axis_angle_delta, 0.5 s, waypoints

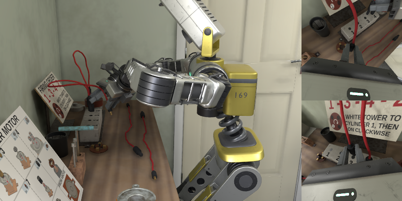R 536 -115 937, 69 56 -47, 63 -78 0, 21. L 406 90 980, 50 -44 -75, -65 -76 0, 14. Base. Camera 178 1226 1351, 7 -95 -29, -100 -7 0

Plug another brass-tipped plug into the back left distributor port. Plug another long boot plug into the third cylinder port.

right position: 0.0 0.0 0.0; gripper: 0.0
left position: 0.0 0.0 0.0; rotation: 0.12 -0.89 -0.45 0.1; gripper: 0.0
base: 0.0 0.0 0.0
